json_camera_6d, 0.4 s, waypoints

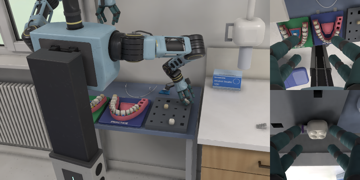R 298 53 1575, 50 80 33, 27 -51 82, 44, tips 18 -30 131, 19 30 131, -19 31 131, -19 -30 131. L -134 -358 1495, 8 86 50, 92 14 -38, 50, tips 19 33 131, 19 -33 131, -19 -33 131, -19 33 131. Base. Camera 913, -8 -86 -50
{"right": {"position": [0.298, 0.053, 1.575], "rotation": [-0.824, 0.321, 0.467, 0.266, -0.509, 0.819], "gripper": 0.044, "thumb": [0.018, -0.030, 0.131], "index": [0.019, 0.030, 0.131], "middle": [-0.019, 0.031, 0.131], "ring": [-0.019, -0.030, 0.131]}, "left": {"position": [-0.134, -0.358, 1.495], "rotation": [0.395, -0.488, 0.778, 0.915, 0.138, -0.378], "gripper": 0.050, "thumb": [0.019, 0.033, 0.131], "index": [0.019, -0.033, 0.131], "middle": [-0.019, -0.033, 0.131], "ring": [-0.019, 0.033, 0.131]}, "base": [0.000, 0.000, 0.000]}

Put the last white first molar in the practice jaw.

{"right": {"position": [0.297, 0.053, 1.575], "rotation": [-0.825, 0.320, 0.466, 0.267, -0.506, 0.820], "gripper": 0.022, "thumb": [0.019, -0.027, 0.131], "index": [0.019, 0.022, 0.131], "middle": [-0.019, 0.023, 0.131], "ring": [-0.019, -0.022, 0.131]}, "left": {"position": [-0.135, -0.358, 1.494], "rotation": [0.395, -0.489, 0.778, 0.915, 0.138, -0.378], "gripper": 0.050, "thumb": [0.019, 0.033, 0.131], "index": [0.019, -0.033, 0.131], "middle": [-0.019, -0.033, 0.131], "ring": [-0.019, 0.033, 0.131]}, "base": [0.000, 0.000, 0.000]}
